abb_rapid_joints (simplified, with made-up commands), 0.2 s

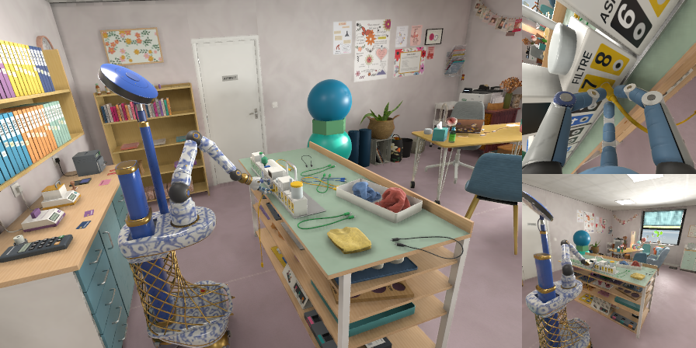R joints -65 41 -52 127 -5 -27 -140, 601 139 915, 83 2 -56, -56 -3 -83, 17, tips 0 -13 144, 15 8 146, -17 10 146. Torso joints 497. Base. Camera 190 -1454 1660, 21 91 -36, 96 -25 -8
MoveAbsJ [-65.5,41.2,-51.6,127.4,-4.9,-27.0,-139.8], v10, fine, tool0;
g_MoveTo 17.1;
Set_thumb [0.0,-12.9,143.8];
Set_index [15.5,7.9,145.8];
Set_middle [-16.7,9.8,146.5];
Set_torso [497.1];
Set_base [0.0,0.0,0.0];

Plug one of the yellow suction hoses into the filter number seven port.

MoveAbsJ [-68.3,39.3,-53.5,129.8,-4.3,-26.8,-140.6], v80, fine, tool0;
g_MoveTo 29.6;
Set_thumb [0.0,-22.9,145.8];
Set_index [21.5,12.9,145.8];
Set_middle [-22.7,12.8,146.5];
Set_base [0.1,0.0,0.0];
